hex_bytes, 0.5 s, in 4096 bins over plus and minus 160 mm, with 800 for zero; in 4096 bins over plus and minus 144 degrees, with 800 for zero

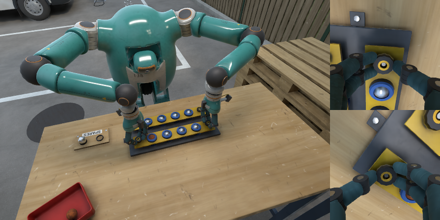R -143 590 439, 0 100 0, 57 0 82, 20, tips 0 -19 145, 12 18 146, -12 18 146. L 158 588 514, 0 100 1, 27 0 -96, 20, tips 0 19 145, 12 -19 147, -12 -18 146. Base. Camera 1493, -4 70 71, 100 5 0

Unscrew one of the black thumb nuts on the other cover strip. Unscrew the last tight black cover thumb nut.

7DC80E7FA8047FD477F6D8007E881080081380180081280181D7F07FC7FD7FA479F6F80080D806800800800800800800800800800
